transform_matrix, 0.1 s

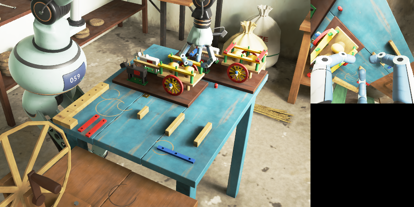R 581 71 177, -2 -7 -100, 31 -95 6, 35, tips 0 -26 132, 22 13 132, -22 13 133. Base. Camera 1051 -1023 849, -41 70 -58, 86 51 -1
matrix: 0.952 0.306 -0.022 0.581 0.304 -0.950 -0.070 0.071 -0.043 0.060 -0.997 0.177; gripper: 0.035; thumb: 0.000 -0.026 0.132; index: 0.022 0.013 0.132; middle: -0.022 0.013 0.133
base: 0.000 0.000 0.000

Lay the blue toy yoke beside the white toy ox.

matrix: 0.832 0.555 -0.016 0.589 0.553 -0.831 -0.065 0.044 -0.049 0.045 -0.998 0.177; gripper: 0.036; index: 0.022 0.013 0.133
